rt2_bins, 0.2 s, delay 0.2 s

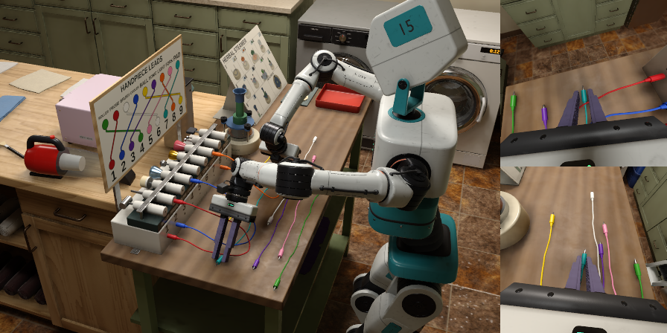R 430 -180 18, -13 -56 -82, -97 23 0, 11. L 528 322 18, 13 56 -82, 97 -22 0, 21. Base. Camera 140 1474 1119, 21 -81 -55, -97 -25 0

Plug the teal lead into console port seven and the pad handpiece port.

0 128 128 128 128 128 128 255 127 125 127 128 128 128 203 128 128 128
